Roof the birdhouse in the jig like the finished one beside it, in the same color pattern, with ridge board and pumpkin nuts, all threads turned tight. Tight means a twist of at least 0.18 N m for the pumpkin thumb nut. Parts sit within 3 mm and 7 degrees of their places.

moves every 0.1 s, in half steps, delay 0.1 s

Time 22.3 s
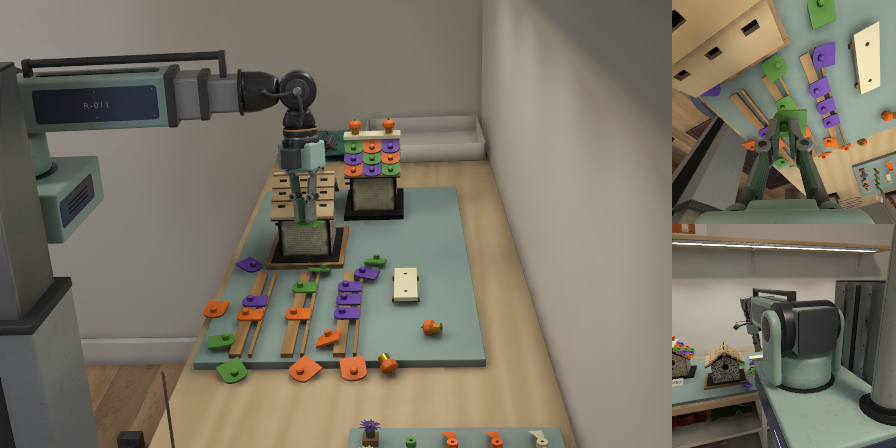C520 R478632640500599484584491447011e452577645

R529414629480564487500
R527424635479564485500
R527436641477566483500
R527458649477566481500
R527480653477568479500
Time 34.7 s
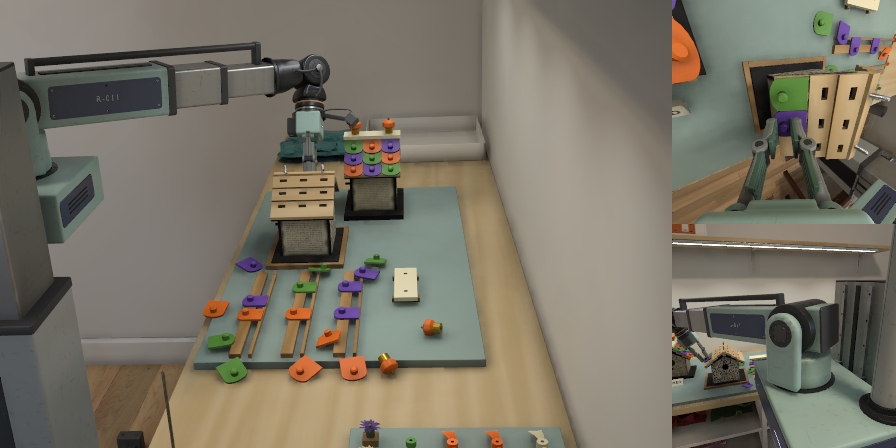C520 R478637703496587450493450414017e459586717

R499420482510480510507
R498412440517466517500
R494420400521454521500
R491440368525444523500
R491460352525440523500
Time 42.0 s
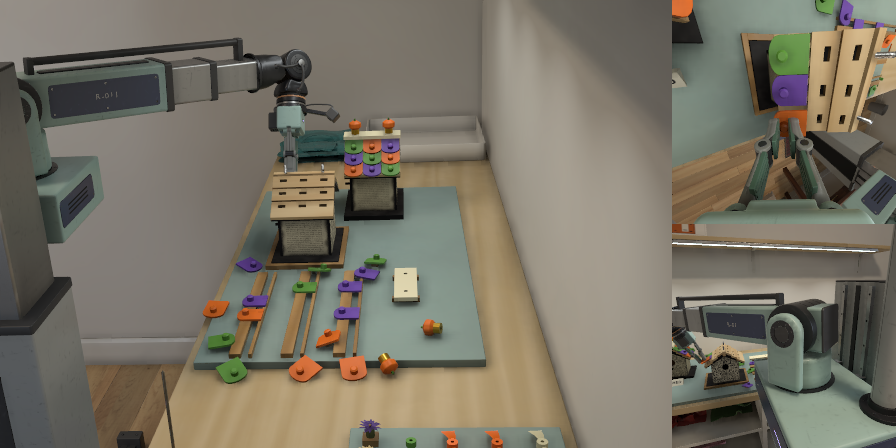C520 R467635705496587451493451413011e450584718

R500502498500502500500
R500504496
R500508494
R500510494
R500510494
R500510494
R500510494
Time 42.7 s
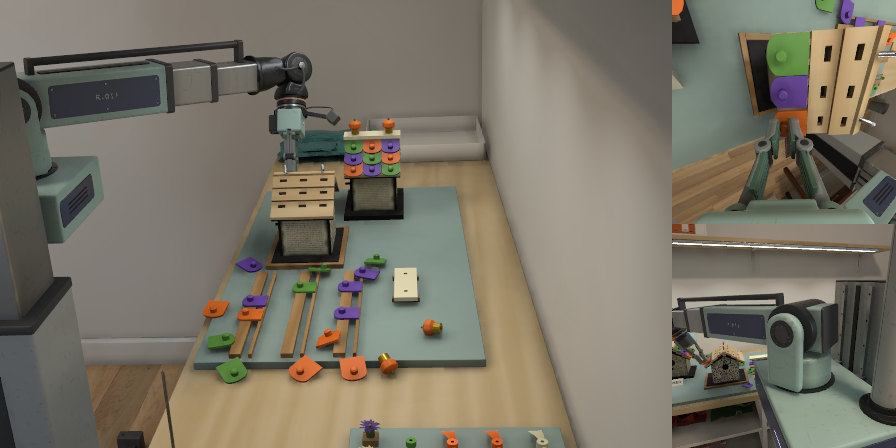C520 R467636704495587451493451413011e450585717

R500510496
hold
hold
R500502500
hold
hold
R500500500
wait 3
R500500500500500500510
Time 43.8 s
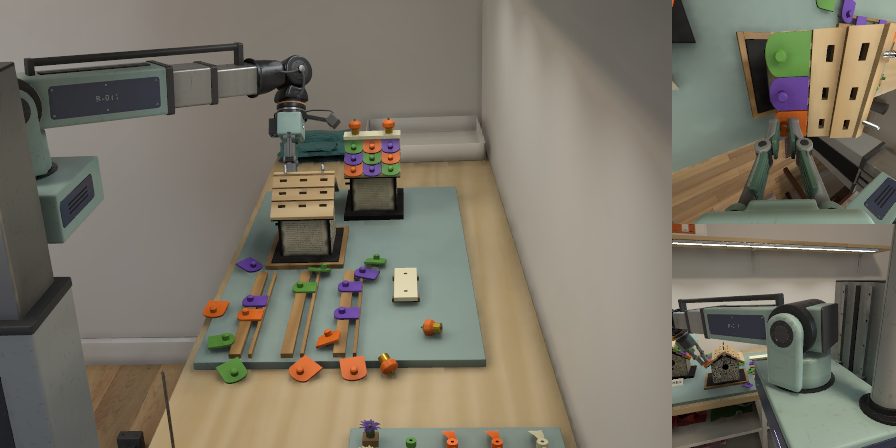C520 R467637703495587451493451413011e450586717

R500500500500500500506
hold
hold
R500494504
R500482510
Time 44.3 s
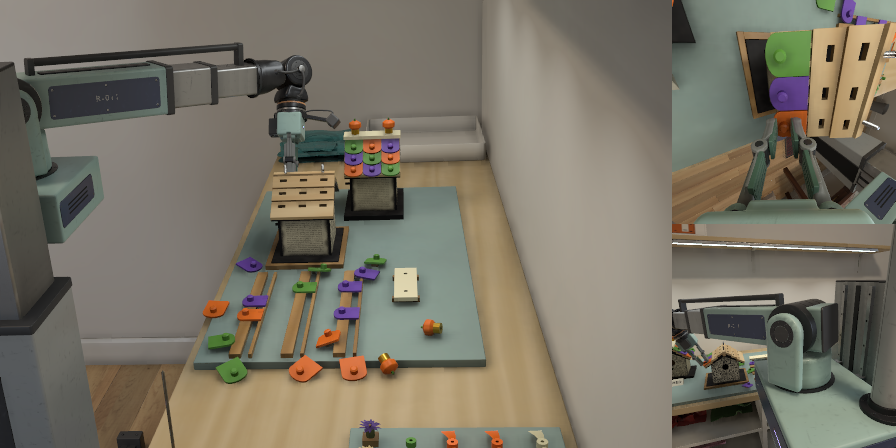C520 R467637703495587451493451413017e450586717

R504460508500500498500
R510432492502500496500
R517414459506500494507
R523412417510498492500
R526426379514498490500
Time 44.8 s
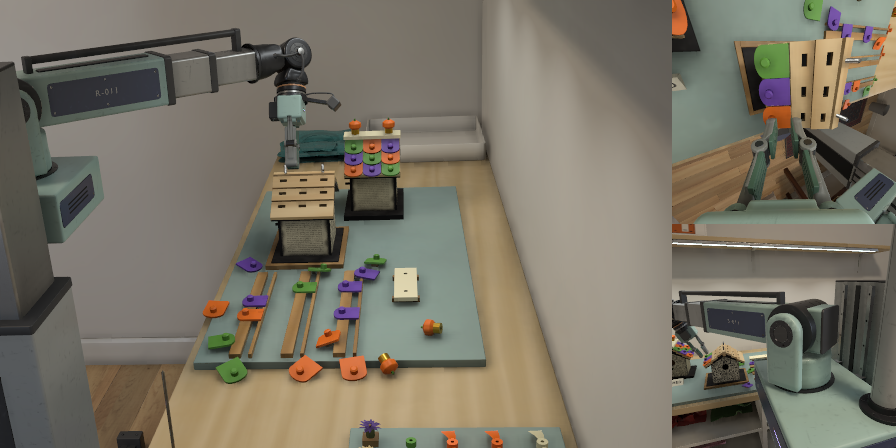C520 R469626701497588453492452412017e450578716

R525448353514498490500
R524468341514498488500
R522488337513498486500
R520506335513498486500
R518520335515496485500
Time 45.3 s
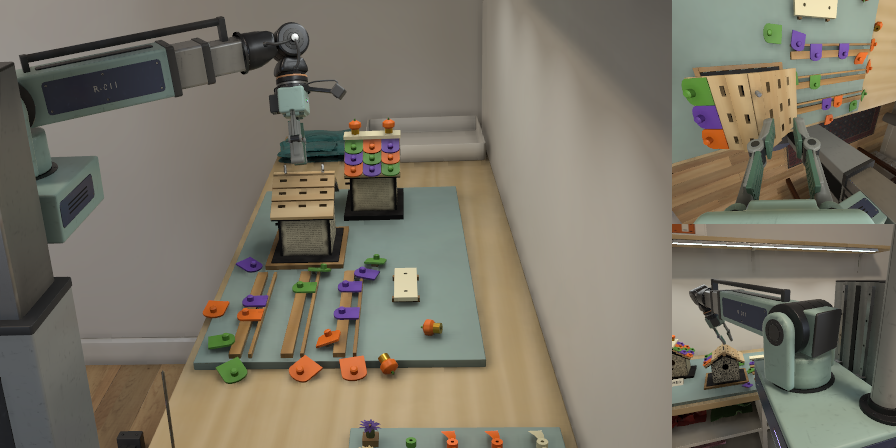C520 R474618672505592462489463408024e449567687

R518530335515496485500
R518540337513498484500
R516548339513498484500
R516556341513498484500
R514560343513498486500
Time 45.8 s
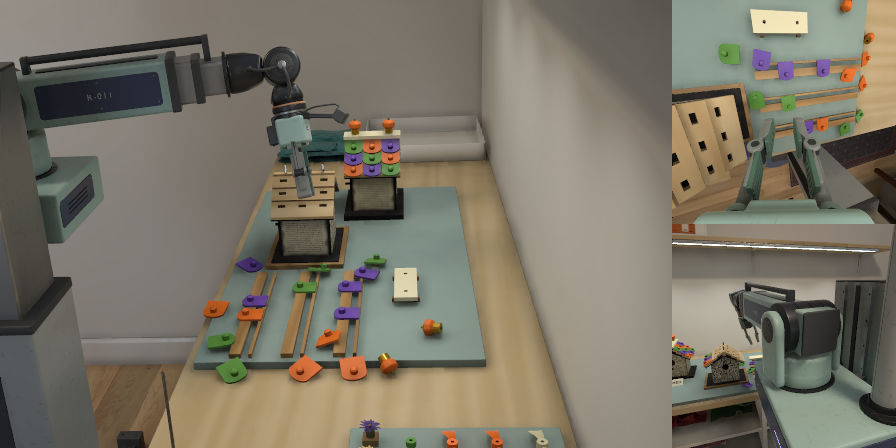C520 R478625639515595473488474404024e445571655

R514564343513498486500
R514566343513498486500
R515568345513498486500
R515568347511498486500
R515568353512498488500
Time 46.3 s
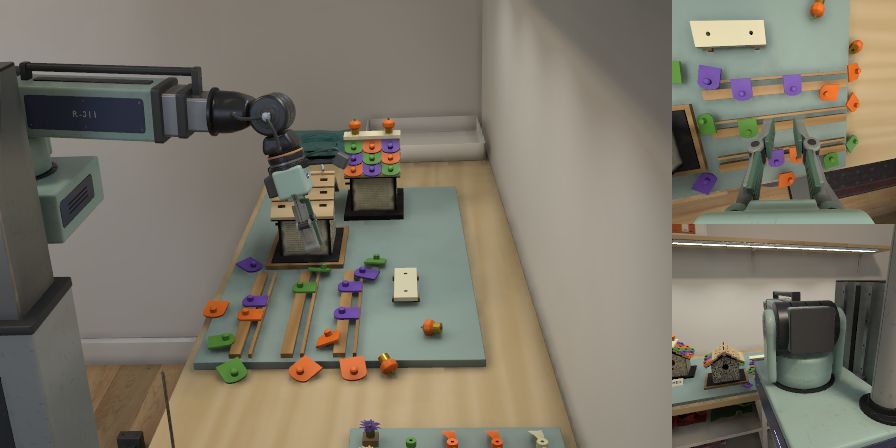C520 R481638607525595483488485402024e442581625

R515566365510498490500
R516562389506498492500
R515558417504500494500
R512548450
R511536472
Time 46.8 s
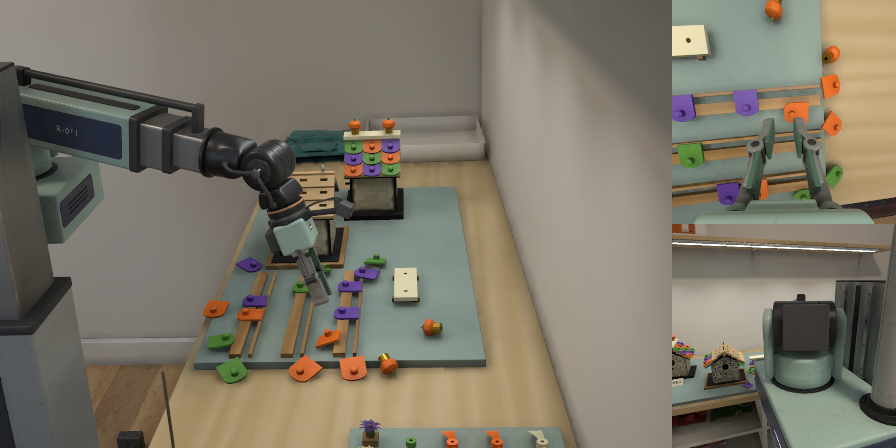C520 R484650584531594489488492401024e443592601

R506522488
hold
hold
hold
R496510500498498498500
R490520498498498496500
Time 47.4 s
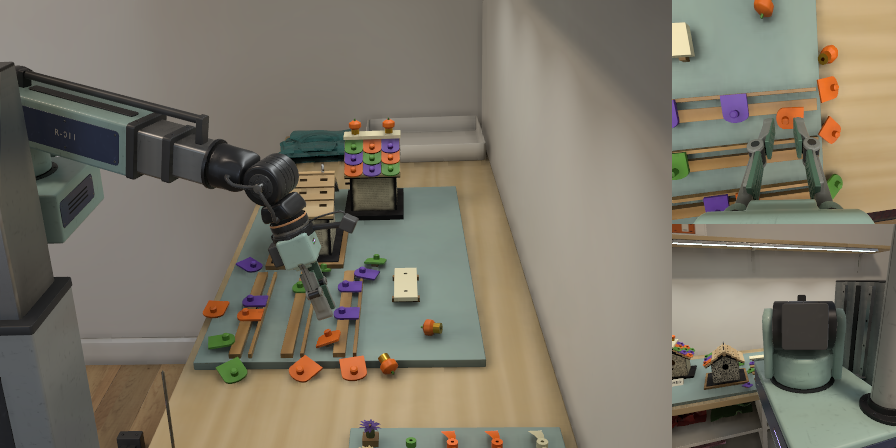C520 R485654581532594489488492401024e444596598

R492536494
R496544494498500496500
R504542494
R506534496
hold
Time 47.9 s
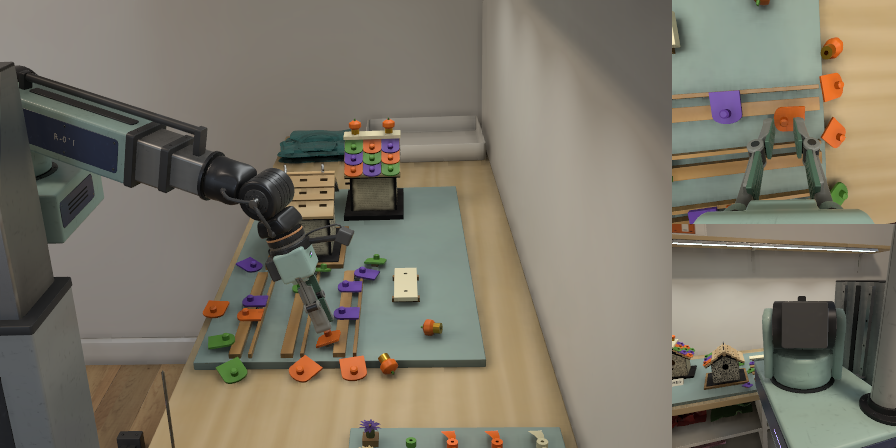C520 R484660580534593487488491401024e442602597

R504510498
hold
R500502500500500500476
hold
hold
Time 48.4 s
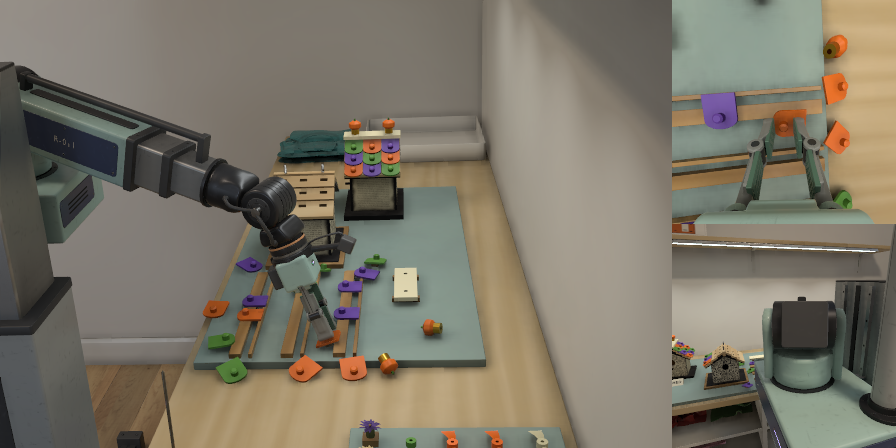C520 R485663580534593487488491401024e443604597

hold
hold
hold
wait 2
R500484500
R500466506
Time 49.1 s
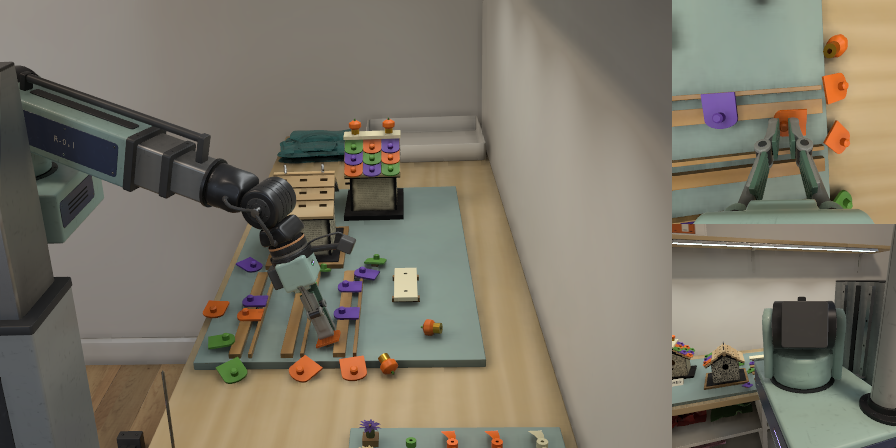C520 R485663580534593487488491401011e443604597

R501444532498500504500
R502432564496500506500
R502428600492502510500
R502428624491504514500
R501428640489504516500
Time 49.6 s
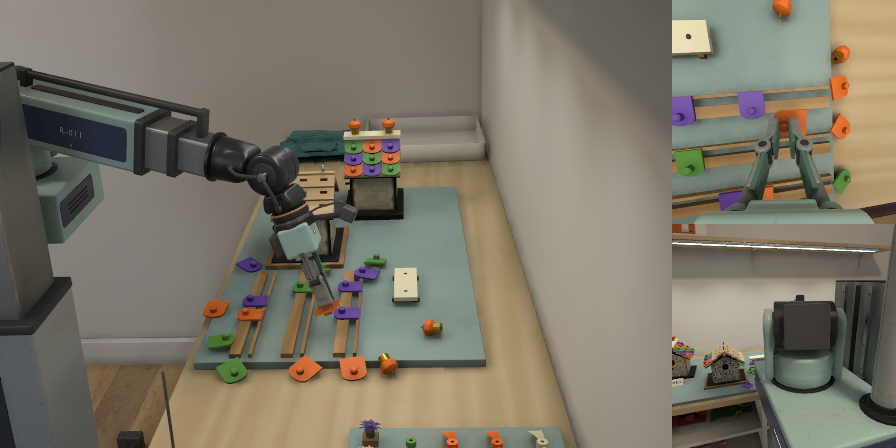C520 R485651591530594485488488401011e444595605

R503428646489504516500
R503428646489504516500
R503426644489504516500
R501426644489504516500
R501424644489504516500
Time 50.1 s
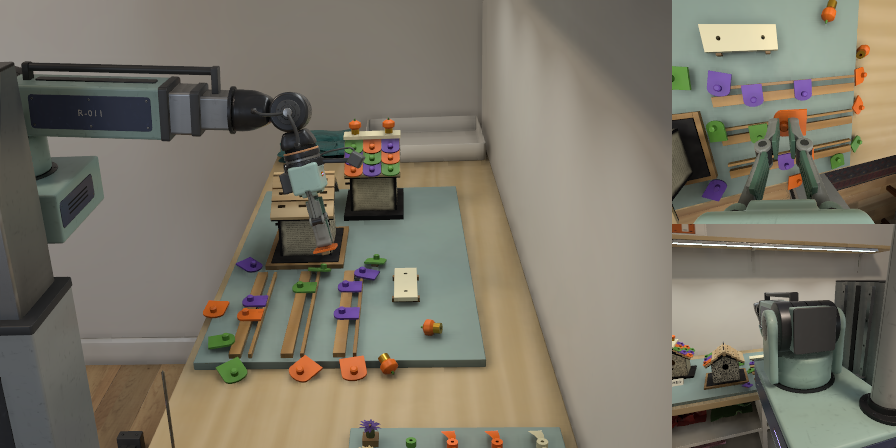C520 R485636620519595476487478403011e449582632

R501424646489504516500
R503426646489504516500
R503430648489504516500
R505434650489504516500
R505444652487504518500
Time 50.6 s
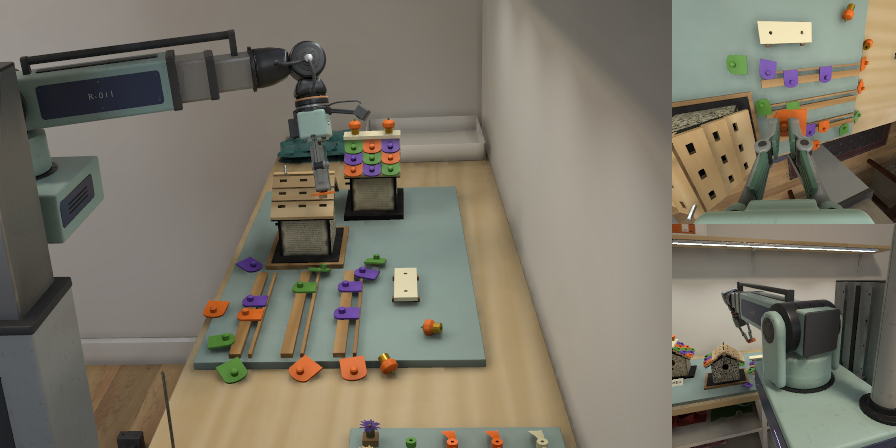C520 R486621650507594467488468406011e456570661

R506456656485504519500
R506478658483506519500
R506500658483506519500
R505530648481506519500
R505552632483506519500
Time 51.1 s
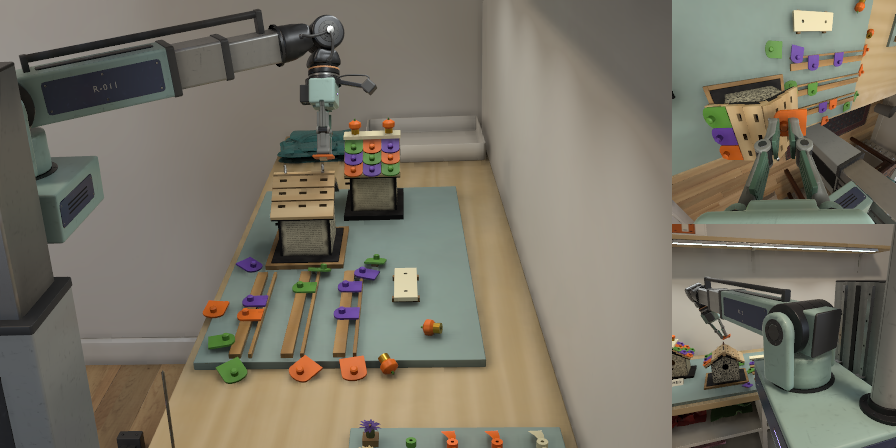C520 R487615681494590456489456411011e466566693

R504566602485506515500
R502568570488504512500
R501560534492504508500
R498544510496502504500
R500528498
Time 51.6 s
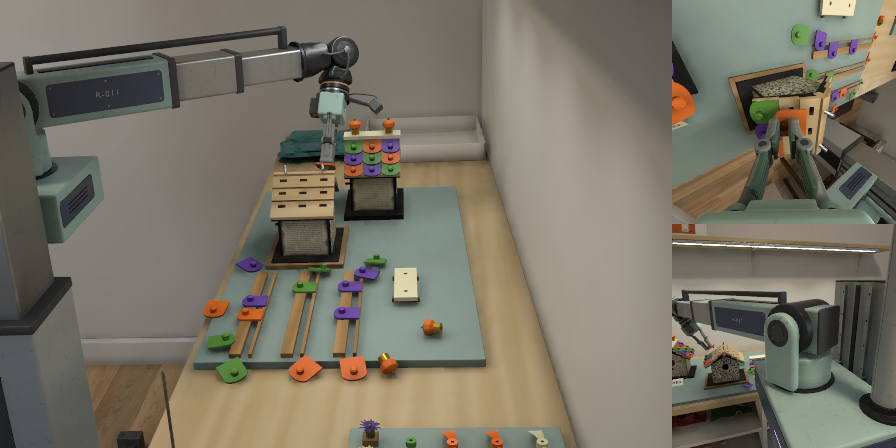C520 R487627698485584448491446416011e474578715

hold
hold
hold
hold
R500500500500498498500
R500500498504492490500
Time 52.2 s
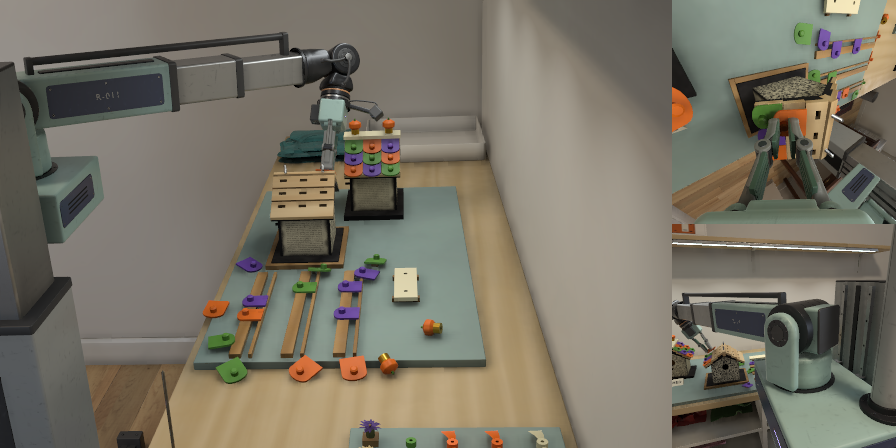C520 R487630698485584448491446416011e475581715

R498500498505486484500
R498502498505486484500
R498504498
R500506498
R500508496
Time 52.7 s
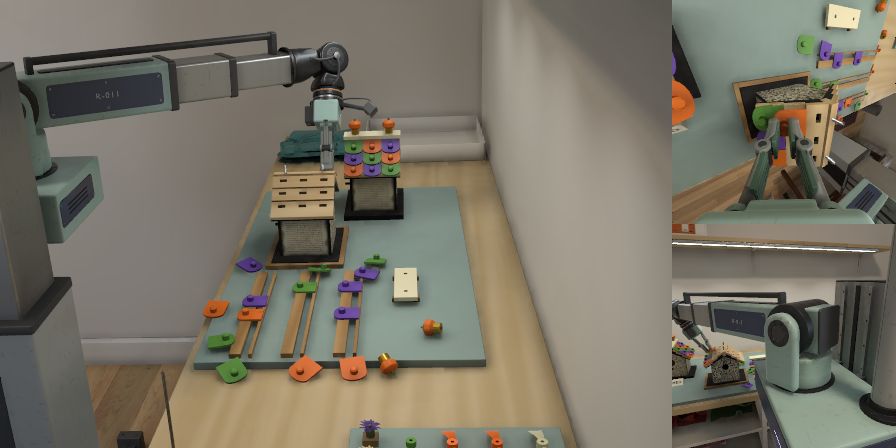C520 R487630697495586449492449414011e469581714

R500510494
R500510492
R500510494
R500508494
R500506496
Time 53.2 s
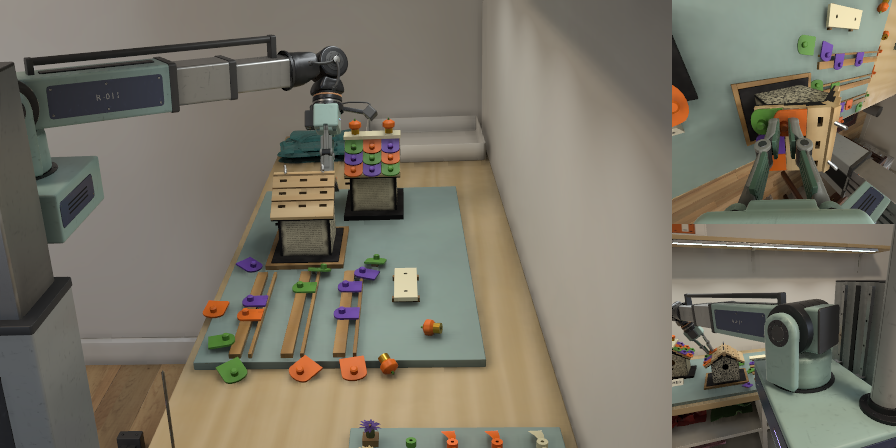C520 R487632696495586449492449414011e468582712

hold
hold
R500502500500500500510
R500502500500500500506
hold
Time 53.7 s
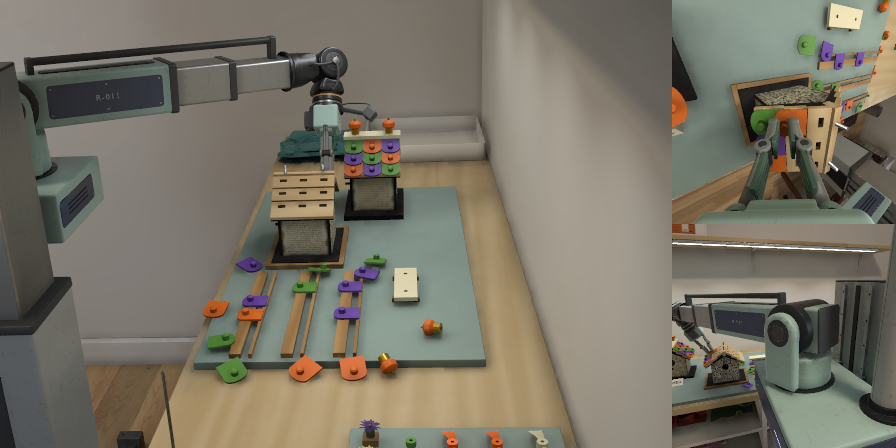C520 R487633696496586449492449414012e468583712

hold
R500492504
R500478512
R498454510504492504500
R490428496510478512500
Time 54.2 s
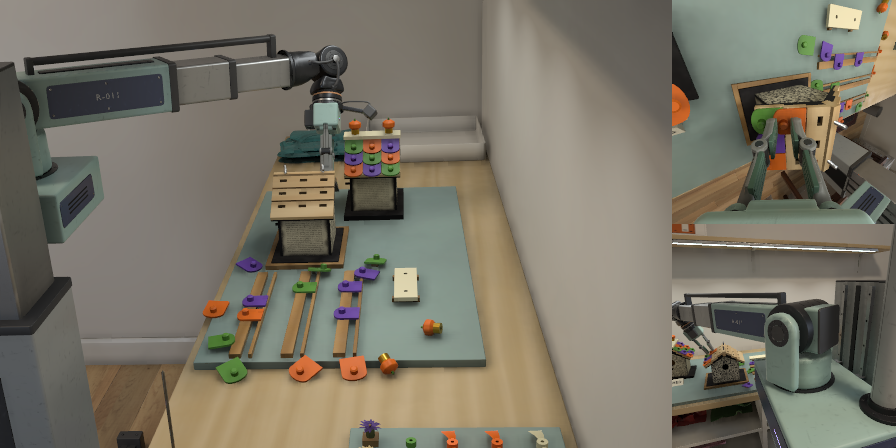C520 R487631697496586449493449414017e468582713

R479418463519460521507
R469422421525444527500
R464444385527434529500
R463468367529428529500
R465494363529426527500
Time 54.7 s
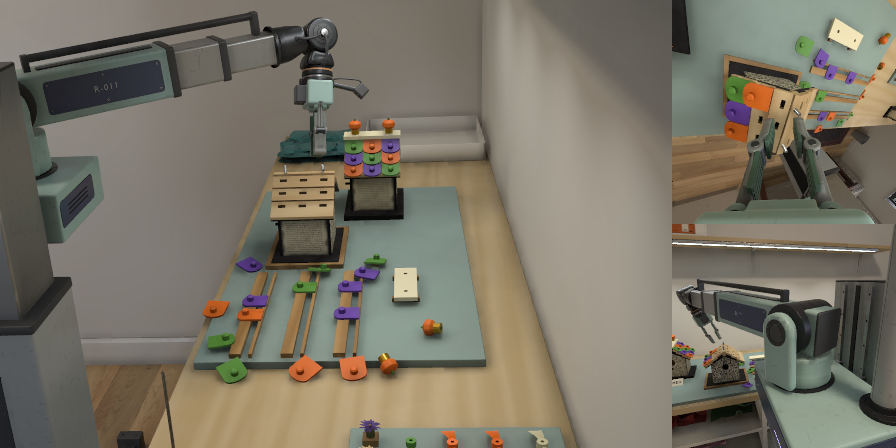C520 R482617685496592461528463411024e463567699

R471516363529424523500
R473540363529422519500
R477560365527420517500
R479576369526420513500
R482590375526420511500
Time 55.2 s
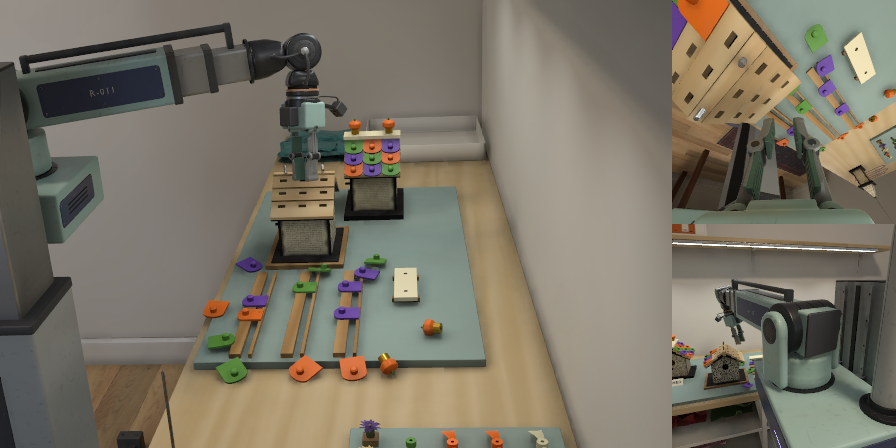C520 R477623657498598479575488434024e454568667

R482600383526420507500
R484606392524422505500
R487604410520432501500
R490598432516446499500
R494582454512462500500
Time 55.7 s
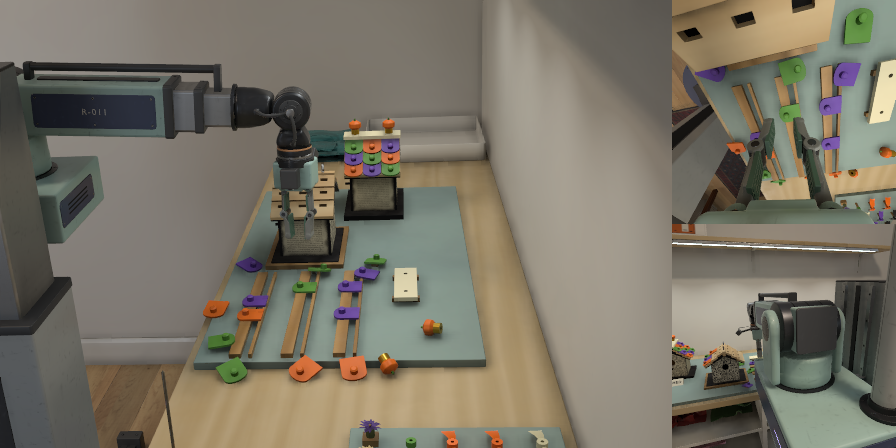C520 R474643635500600496598500480024e449583639

R497562474506478500500
R500540488
R498522496
hold
hold
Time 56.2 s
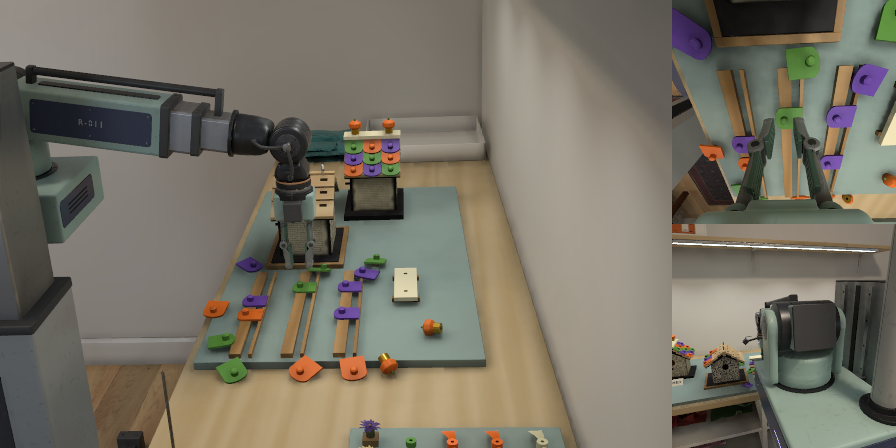C520 R473654630500600500600500493024e448593632

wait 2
R500508494
R500516486500502500500
R499532482
R500540486
R500540492
